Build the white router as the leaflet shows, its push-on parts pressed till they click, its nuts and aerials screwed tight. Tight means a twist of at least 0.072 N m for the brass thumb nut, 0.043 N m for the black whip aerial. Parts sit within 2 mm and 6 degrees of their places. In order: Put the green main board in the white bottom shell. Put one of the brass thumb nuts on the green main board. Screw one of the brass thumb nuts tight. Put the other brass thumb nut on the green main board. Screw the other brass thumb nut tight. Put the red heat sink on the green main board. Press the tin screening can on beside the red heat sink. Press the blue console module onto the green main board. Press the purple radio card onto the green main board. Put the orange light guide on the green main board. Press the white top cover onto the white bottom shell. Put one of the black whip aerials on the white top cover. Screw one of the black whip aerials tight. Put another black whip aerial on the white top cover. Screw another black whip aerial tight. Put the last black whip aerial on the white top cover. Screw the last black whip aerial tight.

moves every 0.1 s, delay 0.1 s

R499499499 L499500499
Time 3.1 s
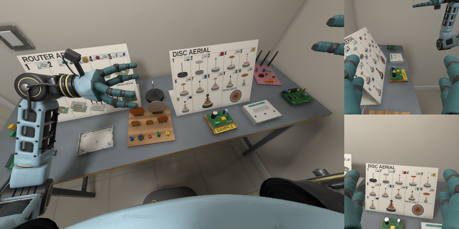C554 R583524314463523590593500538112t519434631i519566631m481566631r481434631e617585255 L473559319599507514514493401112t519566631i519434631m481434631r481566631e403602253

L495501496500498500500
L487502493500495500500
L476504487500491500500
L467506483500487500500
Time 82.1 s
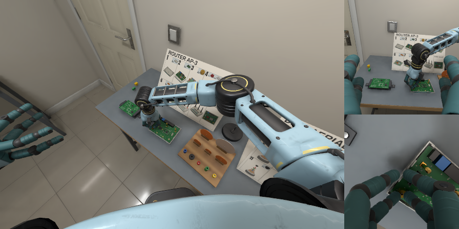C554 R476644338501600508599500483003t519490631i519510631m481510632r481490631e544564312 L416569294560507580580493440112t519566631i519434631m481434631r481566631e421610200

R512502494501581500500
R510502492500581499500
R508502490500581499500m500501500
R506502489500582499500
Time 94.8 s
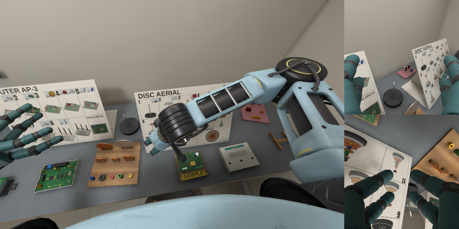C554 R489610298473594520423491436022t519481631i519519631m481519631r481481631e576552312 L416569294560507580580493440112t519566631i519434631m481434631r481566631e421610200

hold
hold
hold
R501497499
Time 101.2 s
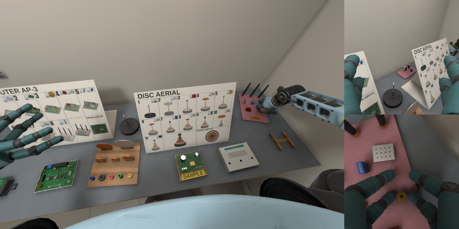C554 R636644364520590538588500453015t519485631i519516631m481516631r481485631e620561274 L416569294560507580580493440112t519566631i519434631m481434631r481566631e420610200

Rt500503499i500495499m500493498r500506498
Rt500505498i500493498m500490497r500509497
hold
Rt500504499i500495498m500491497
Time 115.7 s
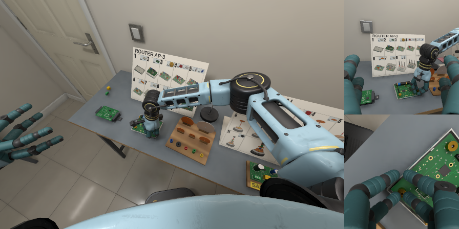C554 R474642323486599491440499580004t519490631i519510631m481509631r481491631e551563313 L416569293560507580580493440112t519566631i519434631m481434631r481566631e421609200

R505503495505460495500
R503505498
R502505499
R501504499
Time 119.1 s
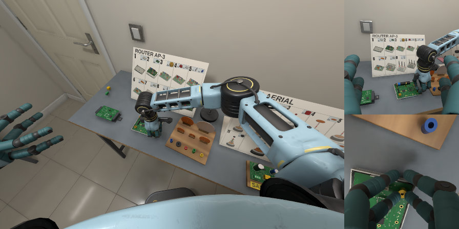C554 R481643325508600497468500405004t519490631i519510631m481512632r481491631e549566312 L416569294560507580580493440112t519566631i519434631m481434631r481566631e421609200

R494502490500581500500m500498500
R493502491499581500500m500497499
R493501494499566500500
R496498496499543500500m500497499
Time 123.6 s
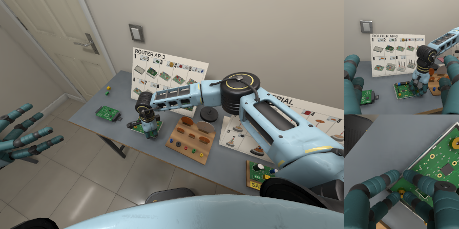C554 R473644325492600498479500598004t519490631i519510631m481510631r481491631e548563313 L416569294560507580580493440112t519566631i519434631m481434631r481566631e421609200

R503503511501582501500r500500502
R506503510501582501500r500499502
R508503509501582501500
R510503508501582501500
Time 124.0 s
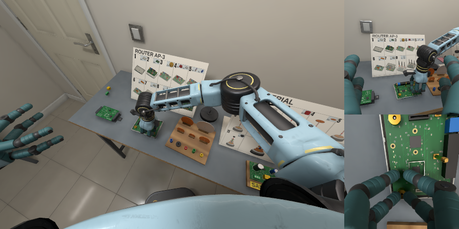C554 R473643329494600505561500580004t519490631i519510631m481510631r481491631e548563313 L416569294560507580580493440112t519566631i519434631m481434631r481566631e421609200

R512503506501582500500
R513503504501582500500r500498501e498500500
R513504501501582500500m500499500
R513503498501581500500
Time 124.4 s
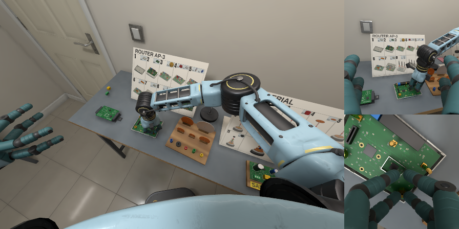C554 R477643331500600508600500506004t519490631i519510631m481510631r481491631e548563313 L416569294560507580580493440112t519566631i519434631m481434631r481566631e421610200

R513503496501581499500r500498501
R511503493501582499500
R510503492501582499500
R508503490501582499500r500498500
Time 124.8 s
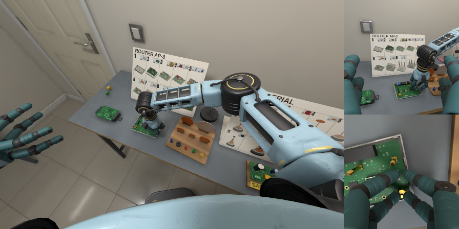C554 R480643329506600505570500429004t519490631i519510631m481510631r481491632e548564312 L416569294560507580580493440112t519566631i519434631m481434631r481566631e421609200

R506503489500582499500
R503503488500582499500m500498499r500498500
R500503488500582499500
R498503488500582499500
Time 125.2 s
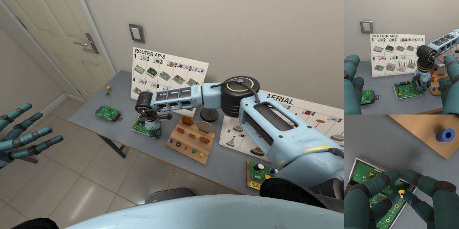C554 R481643326508600499492500400004t519490631i519510631m481509631r481490631e549566312 L416569294560507580580493440112t519566631i519434631m481434631r481566631e421609200

R496503489500582499500m500499500
R494503491500582499500
R493502493500578500500r500499501
R495500495500558500500
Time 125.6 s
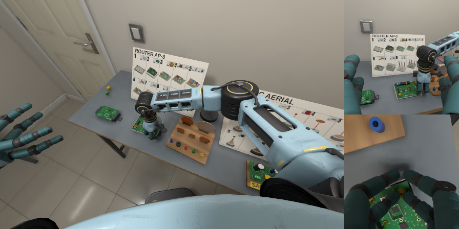C554 R479643323505600493419500441004t519490631i519510631m481509631r481489631e549569311 L416569294560507580580493440112t519566631i519434631m481434631r481566631e421609200

R498497497499531500500
R503497500499492500500
R507497502500459500500
R509498505500436500500m500500501r500501500
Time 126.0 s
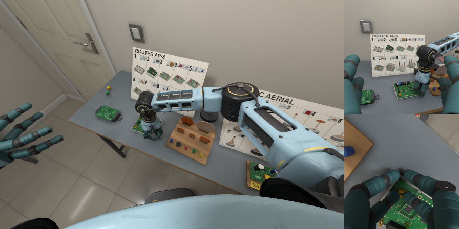C554 R479643322503600491406500466004t519490631i519510631m481509631r481489632e550569311 L416569294560507580580493440112t519566631i519434631m481434631r481566631e421609200

R509498506500426500500m500501500
R508499508500422500500
R506499510500420500500
R503500511500419500500
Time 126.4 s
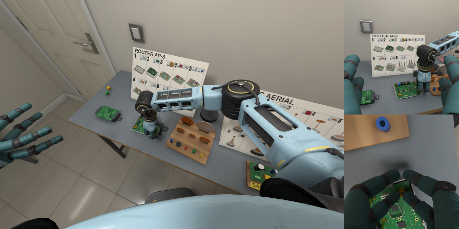C554 R481642324508600496456500410004t519490631i519510631m481509631r481490632e549567312 L416569293560507580580493440112t519566631i519434631m481434631r481566631e421609200

R501500511500419500500
R498499510501419500500
R497499509501420500500
R494499508501420500500
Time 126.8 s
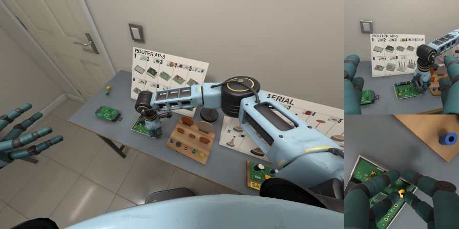C554 R481643328508600503540500408004t519490631i519510631m481510631r481490632e549564312 L416569293560507580580493440112t519566631i519434631m481434631r481566631e421609200

R493499507500420500500
R491499505500419500500
R490500503500419500500
R489500500500420501500
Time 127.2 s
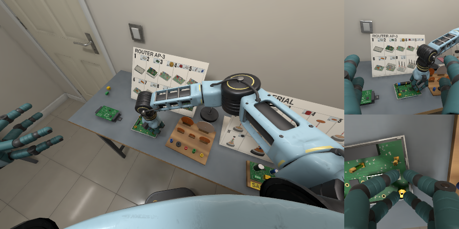C554 R478642330503600508595499470004t519490631i519510631m481510631r481490632e548563312 L416569293560507580580493440112t519566631i519434631m481434631r481566631e421609200

R489500498500420501500
R490499495500420501500
R492499493501419501500
R493499491501419501500
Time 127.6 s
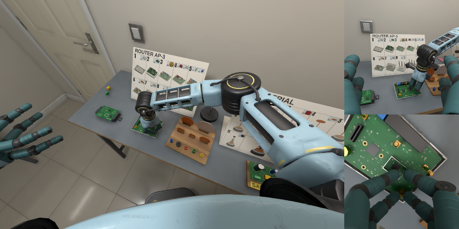C554 R475643330496600507585500552004t519490631i519510631m481510631r481490632e548562312 L416569293560507580580493440112t519566631i519434631m481434631r481566631e421609200

R495499490500419501500
R497499489500420500500
R499500488500420500500
R502500488500420500500
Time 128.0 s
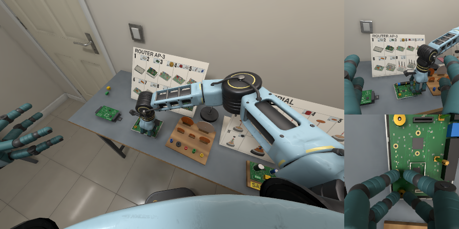C554 R473642327492600502516500599004t519490631i519510631m481510631r481490632e548562312 L416569293560507580580493440112t519566631i519434631m481434631r481566631e421609200

R505500488499420500500
R507500489499420500500
R508502490499423501500
R507504493500443501500
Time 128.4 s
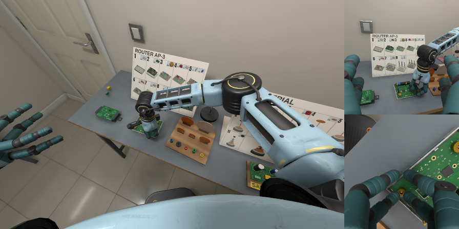C554 R474643323494600495436500577004t519490631i519510631m481510631r481490632e549563312 L416569293560507580580493440112t519566631i519434631m481434631r481566631e421609200

R505505496500466500500
hold
Rr500500499
hold
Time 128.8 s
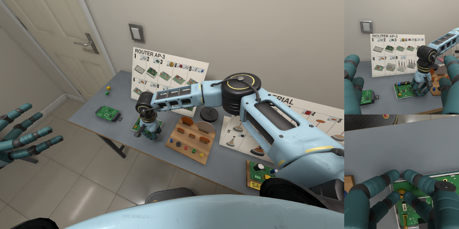C554 R475643322496600493411500546004t519490631i519510631m481510631r481490631e548563313 L416569294560507580580493440112t519566631i519434631m481434631r481566631e421609200

hold
Rm500500501
hold
R501502499500505501500r500501501
R498502501500524501500e500500500
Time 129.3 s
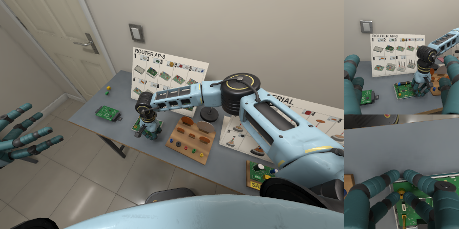C554 R475643322496600493411500546004t519490631i519510631m481509631r481490630e548563312 L416569294560507580580493440112t519566631i519434631m481434631r481566631e421609200

R496503504500548500500
R494503507499566500500
R495503509499576500500
R497503510500580501500
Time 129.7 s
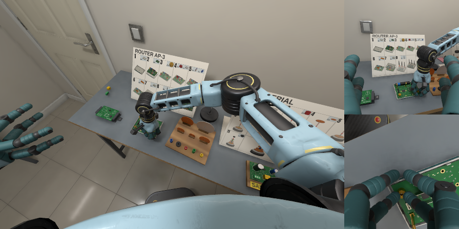C554 R473644324494600495441500581004t519490631i519510631m481510631r481490631e548563313 L416569294560507580580493440112t519566631i519434631m481434631r481566631e421609200

R499503511500581501500
R502503511501582501500
R504503511500582501500e500499500
R506503510501582501500e499498500
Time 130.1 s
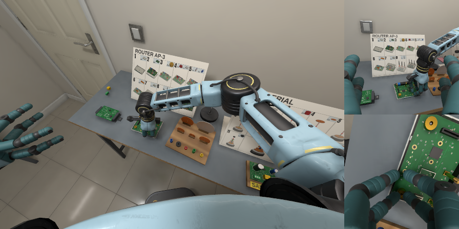C554 R473644327492600502522500598004t519490631i519510631m481510631r481490631e548563313 L416569294560507580580493440112t519566631i519434631m481434631r481566631e421609200

R508503509501582501500
R510503507501582500500
R512503505501582500500r500501501
R512503503501582500500
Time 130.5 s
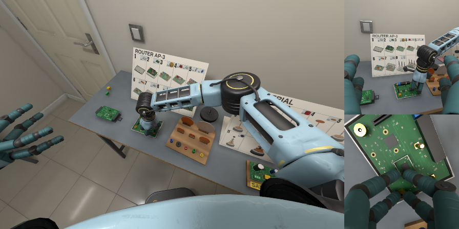C554 R475644330496600507588500547004t519490631i519510631m481510631r481490631e548563313 L416570294560507580580493440112t519566631i519434631m481434631r481566631e421609200

R513503501501582500500
R513503498501582500500
R513503495501582500500
R511503493501582500500
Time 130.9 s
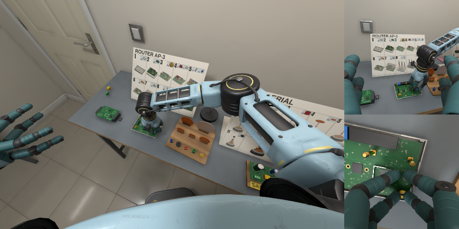C554 R479644330503600508593500464004t519490631i519510631m481510631r481491632e548564312 L416570294560507580580493440112t519566631i519434631m481434631r481566631e421609200

R510503491501581499500r500499500
R507503489500581499500
R505503488500582499500
R503503488500582499500e500507498
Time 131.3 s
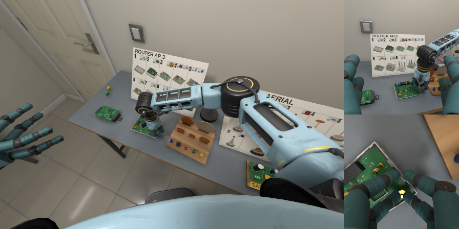C554 R481644328508600503534500406004t519490631i519510631m481510631r481490631e549566312 L416569294560507580580493440112t519566631i519434631m481434631r481566631e421609200

R500503488500582499500
R498503488500582499500
R495503489500582499500
R493503491500582500500
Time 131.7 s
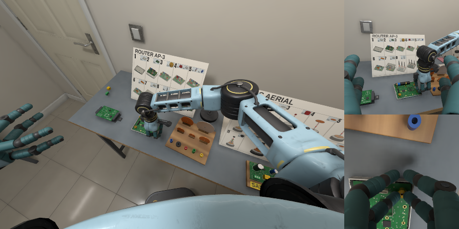C554 R481644324507600496451500413004t519490631i519510631m481510631r481490631e549569312 L416570294560507580580493440112t519566631i519434631m481434631r481566631e421609200

R492502493499578500500
R494500495499558500500
R498497497499531500500
R503497500500492500500
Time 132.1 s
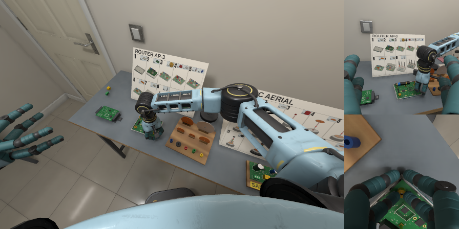C554 R478644322503600492405500470004t519490631i519510631m481510631r481490631e550571311 L416570294560507580580493440112t519566631i519434631m481434631r481566631e421609200

R507497502500459500500
R509498504500436500500m500500499
R509499506500426500500
R508499508500422500500
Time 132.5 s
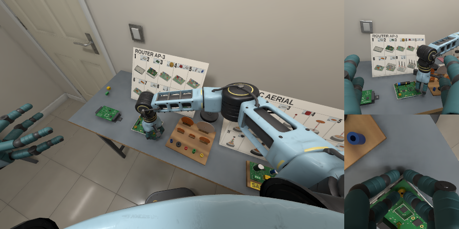C554 R480643323505600493423500436004t519490631i519510631m481510631r481490631e550569311 L416570293560507580580493440112t519566631i519434631m481434631r481566631e421609200

R506500510500420500500
R503499511500419500500
R501499511500419500500
R498499510500420500500
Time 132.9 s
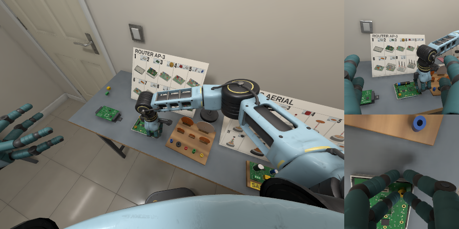C554 R482643326509600499498499400004t519490631i519510631m481510631r481490631e549566312 L416570293560507580580493440112t519566631i519434631m481434631r481566631e421609200

R497499510501420500500
R494500509501420500500
R492500507501419500500
R491500504500419500500
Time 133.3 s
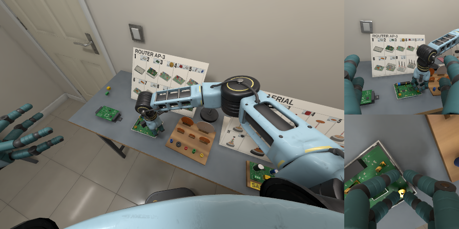C554 R480643329506600506574500433004t519490631i519510631m481510631r481490631e548564312 L416570293560507580580493440112t519566631i519434631m481434631r481566631e421609200

R490499502500419500500
R490499500500420501500
R490499498500420501500
R491499495500420501500
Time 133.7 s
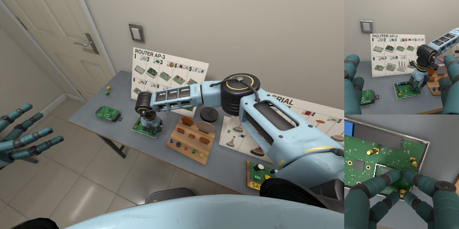C554 R477643330500600508599499512004t519490631i519510631m481510631r481490631e548563312 L416570293560507580580493440112t519566631i519434631m481434631r481566631e421609200

R491499493500419501500
R493500491500419501500
R495500490500420501500
R497500489500420501500
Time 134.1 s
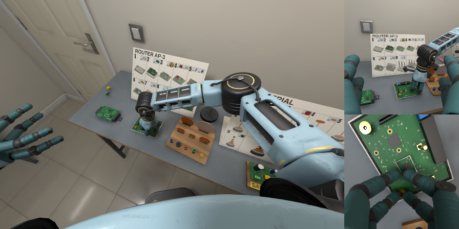C554 R473643328493600505555500583004t519490631i519510631m481510631r481490631e548563312 L416570293560507580580493440112t519566631i519434631m481434631r481566631e421609200

R499499488500420501500
R502499488500419501500
R504499488500419500500
R507501489500419500500
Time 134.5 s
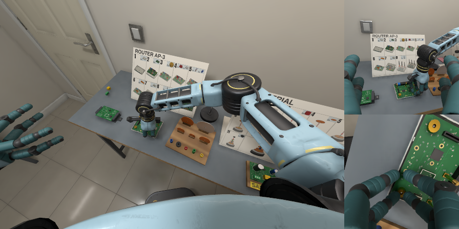C554 R473643325491600498473500596004t519490631i519510631m481510631r481490631e549563312 L416570293560507580580493440112t519566631i519434631m481434631r481566631e421609200

R508502490500424500500
R507504493500444500500
R505505495500467500500
R503504498
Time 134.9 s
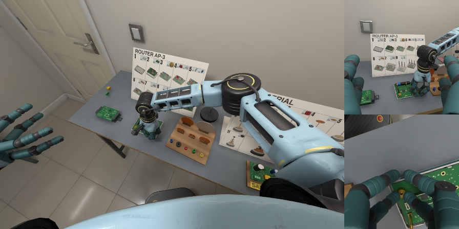C554 R475644322495600493415500553004t519490631i519510631m481510631r481490631e548563312 L416570293560507580580493440112t519566631i519434631m481434631r481566631e421609200

Rm500500501
hold
hold
hold
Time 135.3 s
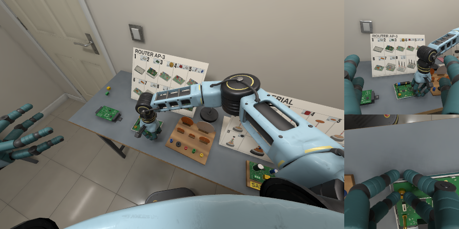C554 R475644322496600493411500546004t519490631i519510631m481510631r481490631e548564312 L416570294560507580580493440112t519566631i519434631m481434631r481566631e421609200

R498503502499524500500
R496503504499548501500
R494503507499568501500e501501500
R495503509500577501500e501500500
